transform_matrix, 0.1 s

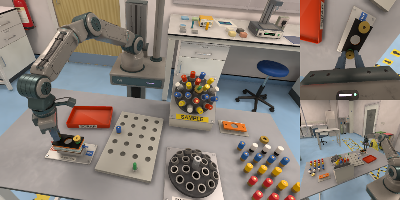R 708 -183 101, 0 0 -100, 89 46 0, 24. Camera 1119 183 653, -77 -4 -63, -9 99 5
matrix: -0.456 0.890 -0.002 0.708 0.890 0.456 0.005 -0.183 0.005 0.001 -1.000 0.101; gripper: 0.024

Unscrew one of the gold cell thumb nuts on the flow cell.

matrix: -0.721 0.693 0.005 0.708 0.693 0.721 0.001 -0.184 -0.003 0.004 -1.000 0.102; gripper: 0.018
